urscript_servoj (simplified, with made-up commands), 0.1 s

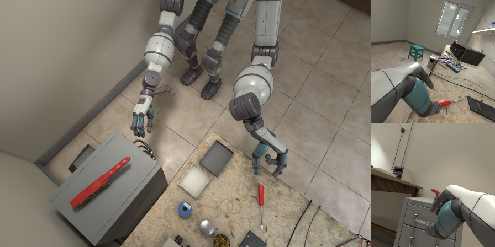R joints 30 -1 -25 83 69 0 -48, 708 135 76, 57 52 -64, 74 1 67, 38, tips 22 29 153, 30 87 155, 6 87 154. L joints 28 18 20 115 -31 -87 115, 589 651 294, 64 40 -66, 53 -85 0, 26, tips 22 -26 153, 22 -90 155, 8 -55 93. Torso joints 408. Camera 903 507 1146, -30 -21 -93, -62 78 2
right: servoj([0.5177, -0.0187, -0.4431, 1.4522, 1.2116, 0.0064, -0.8300])
right: rq_move(173)
right: set_thumb([0.022, 0.029, 0.153])
right: set_index([0.030, 0.087, 0.155])
right: set_middle([0.006, 0.087, 0.154])
left: servoj([0.4965, 0.3089, 0.3519, 2.0093, -0.5477, -1.5199, 2.0117])
left: rq_move(198)
left: set_thumb([0.022, -0.026, 0.153])
left: set_index([0.022, -0.090, 0.155])
left: set_middle([0.008, -0.055, 0.093])
set_torso([0.408])

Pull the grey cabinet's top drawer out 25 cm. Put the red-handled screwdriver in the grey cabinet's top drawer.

right: servoj([0.5327, -0.0112, -0.4593, 1.4356, 1.2170, 0.0215, -0.8193])
right: set_thumb([0.021, 0.029, 0.153])
right: set_middle([0.006, 0.087, 0.155])
left: servoj([0.5025, 0.3096, 0.3503, 1.9942, -0.5486, -1.5116, 2.0156])
left: set_index([0.022, -0.091, 0.155])
left: set_middle([0.009, -0.055, 0.093])
